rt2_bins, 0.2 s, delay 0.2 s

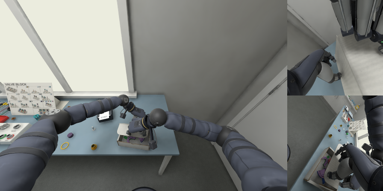R 408 1 199, 17 -5 -98, 19 98 -2, 43, tips 15 7 124, 15 87 125, 6 43 75, -10 40 66, -22 39 60. L 526 -23 124, -7 3 -100, 15 99 2, 26, tips 15 -18 124, 15 -75 125, 6 -44 74, -10 -40 66, -22 -39 59. Base. Camera 134 -10 720, 76 -8 -65, -10 -99 0

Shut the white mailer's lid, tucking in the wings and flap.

0 123 133 117 127 122 122 140 128 128 128 128 128 128 128 128 128 128 128 128 128 128 128 124 131 130 129 128 121 187 128 128 128 128 128 128 128 128 128 128 128 128 128 128 128 128 128 128
